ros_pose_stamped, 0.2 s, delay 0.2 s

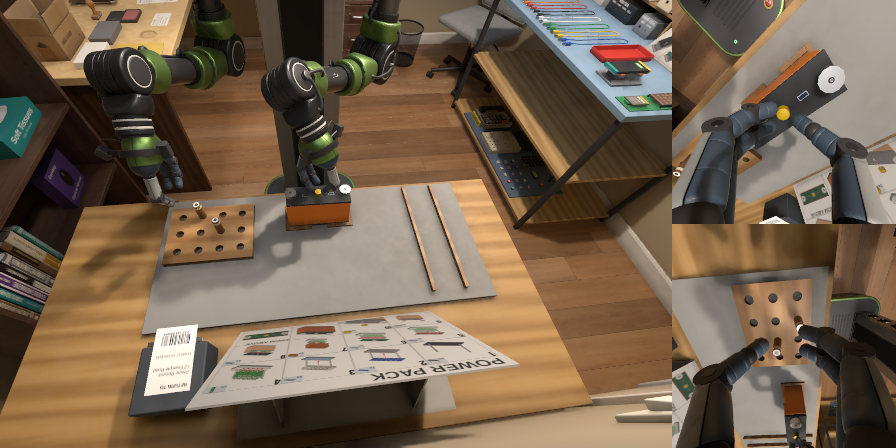R 449 -321 164, 0 0 -100, -100 -1 0, 32, tips 0 -25 146, 12 24 147, -12 24 146. L 440 1 138, 0 -1 -100, 71 70 0, 16, tips 0 18 145, 12 -16 146, -12 -16 146. Base. Camera 904 -34 688, -54 9 -84, 12 99 3
right_pose: {position: {x: 0.4489, y: -0.3208, z: 0.1640}, orientation: {x: -0.712, y: 0.702, z: 0.000, w: 0.002}}
right_gripper: {position: 0.0323}
right_thumb: {thumb_x: 0.0000, thumb_y: -0.0253, thumb_z: 0.1455}
right_index: {index_x: 0.0115, index_y: 0.0240, index_z: 0.1467}
right_middle: {middle_x: -0.0115, middle_y: 0.0242, middle_z: 0.1463}
left_pose: {position: {x: 0.4403, y: 0.0011, z: 0.1381}, orientation: {x: 0.384, y: 0.923, z: -0.002, w: 0.002}}
left_gripper: {position: 0.0164}
left_thumb: {thumb_x: 0.0000, thumb_y: 0.0176, thumb_z: 0.1449}
left_index: {index_x: 0.0115, index_y: -0.0157, index_z: 0.1460}
left_middle: {middle_x: -0.0115, middle_y: -0.0161, middle_z: 0.1462}
base: {forward: 0.0000, left: 0.0000, turn_left: 0.000}

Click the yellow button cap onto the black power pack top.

right_pose: {position: {x: 0.4491, y: -0.3209, z: 0.1638}, orientation: {x: -0.712, y: 0.702, z: -0.001, w: 0.002}}
right_gripper: {position: 0.0327}
right_thumb: {thumb_x: 0.0000, thumb_y: -0.0251, thumb_z: 0.1450}
right_index: {index_x: 0.0115, index_y: 0.0247, index_z: 0.1461}
right_middle: {middle_x: -0.0115, middle_y: 0.0252, middle_z: 0.1459}
left_pose: {position: {x: 0.4278, y: -0.0128, z: 0.1390}, orientation: {x: 0.383, y: 0.924, z: -0.001, w: 0.001}}
left_gripper: {position: 0.0168}
left_thumb: {thumb_x: 0.0000, thumb_y: 0.0172, thumb_z: 0.1453}
left_index: {index_x: 0.0115, index_y: -0.0165, index_z: 0.1470}
left_middle: {middle_x: -0.0115, middle_y: -0.0164, middle_z: 0.1461}
